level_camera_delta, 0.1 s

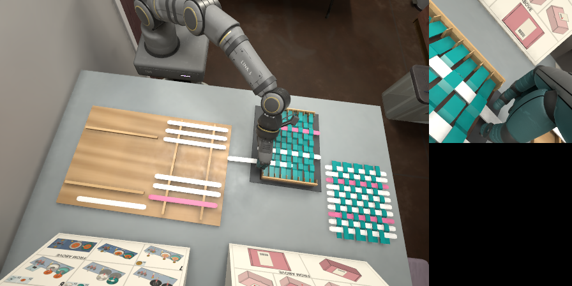R 180 650 168, 0 100 -3, -13 -3 -99, 12, tips 12 22 105, 13 57 106, 6 36 62. Base. Camera 690, 4 94 33, 100 -5 0

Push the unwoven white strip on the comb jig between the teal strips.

R469496504501500499501t500500500i500500500m500500500 B500500500
